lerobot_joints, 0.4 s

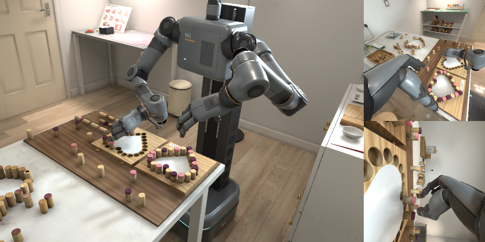R joints 30 24 -68 95 -35 -80 37, 573 -48 86, 54 -62 -57, 82 52 22, 16, tips 17 24 124, 25 68 125, 6 44 68, -13 41 61. L joints 21 60 8 101 99 -97 3, 512 329 282, -36 -36 -86, -82 57 10, 96, tips 17 13 122, 29 -106 123, 6 -107 125, -18 -107 121. Torso joints 630. Base. Camera 1107 771 675, -67 -58 -47, -68 74 6
{"right_j1.pos": 29.9, "right_j2.pos": 24.5, "right_j3.pos": -68.1, "right_j4.pos": 95.3, "right_j5.pos": -35.5, "right_j6.pos": -79.6, "right_j7.pos": 36.9, "right_grip.pos": 16, "right_thumb_x.pos": 16.8, "right_thumb_y.pos": 23.7, "right_thumb_z.pos": 123.6, "right_index_x.pos": 25.4, "right_index_y.pos": 67.9, "right_index_z.pos": 124.9, "right_middle_x.pos": 5.6, "right_middle_y.pos": 44.1, "right_middle_z.pos": 68.3, "right_ring_x.pos": -13.3, "right_ring_y.pos": 41.2, "right_ring_z.pos": 60.8, "left_j1.pos": 21.5, "left_j2.pos": 59.8, "left_j3.pos": 8.2, "left_j4.pos": 101.2, "left_j5.pos": 99.3, "left_j6.pos": -96.6, "left_j7.pos": 2.6, "left_grip.pos": 100, "left_thumb_x.pos": 16.9, "left_thumb_y.pos": 12.7, "left_thumb_z.pos": 121.9, "left_index_x.pos": 29.1, "left_index_y.pos": -106.0, "left_index_z.pos": 123.5, "left_middle_x.pos": 5.6, "left_middle_y.pos": -106.9, "left_middle_z.pos": 124.6, "left_ring_x.pos": -18.0, "left_ring_y.pos": -107.0, "left_ring_z.pos": 121.0, "t1.pos": 630.3, "forward.pos": 0.0, "left.pos": 0.0, "turn_left.pos": 0.0}

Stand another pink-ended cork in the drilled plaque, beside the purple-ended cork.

{"right_j1.pos": 25.1, "right_j2.pos": 33.4, "right_j3.pos": -62.5, "right_j4.pos": 104.0, "right_j5.pos": -33.0, "right_j6.pos": -83.7, "right_j7.pos": 36.9, "right_grip.pos": 19, "right_thumb_x.pos": 16.6, "right_thumb_y.pos": 21.4, "right_thumb_z.pos": 123.6, "right_index_x.pos": 25.1, "right_index_y.pos": 70.6, "right_index_z.pos": 124.9, "right_middle_x.pos": 5.6, "right_middle_y.pos": 44.1, "right_middle_z.pos": 74.5, "right_ring_x.pos": -13.2, "right_ring_y.pos": 40.4, "right_ring_z.pos": 66.5, "left_j1.pos": 21.4, "left_j2.pos": 59.8, "left_j3.pos": 8.2, "left_j4.pos": 101.2, "left_j5.pos": 99.3, "left_j6.pos": -96.6, "left_j7.pos": 2.5, "left_grip.pos": 100, "left_thumb_x.pos": 16.9, "left_thumb_y.pos": 12.7, "left_thumb_z.pos": 121.9, "left_index_x.pos": 29.1, "left_index_y.pos": -106.0, "left_index_z.pos": 123.5, "left_middle_x.pos": 5.6, "left_middle_y.pos": -106.9, "left_middle_z.pos": 124.6, "left_ring_x.pos": -18.0, "left_ring_y.pos": -107.0, "left_ring_z.pos": 121.0, "t1.pos": 630.5, "forward.pos": 0.0, "left.pos": 0.0, "turn_left.pos": 0.0}
